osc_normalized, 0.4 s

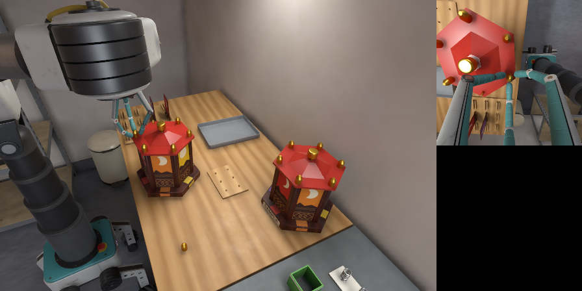R 341 -142 206, 0 0 -100, -86 50 0, 22, tips 0 -15 200, 17 9 199, -15 9 199. Camera 254 -837 674, 38 68 -63, 88 -48 1

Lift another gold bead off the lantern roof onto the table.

[0.000, -0.001, -0.020, 0.000, 0.000, 0.000, 0.85, 0.000, 0.002, -0.005, -0.023, -0.014, 0.006, -0.006, -0.001, 0.001]
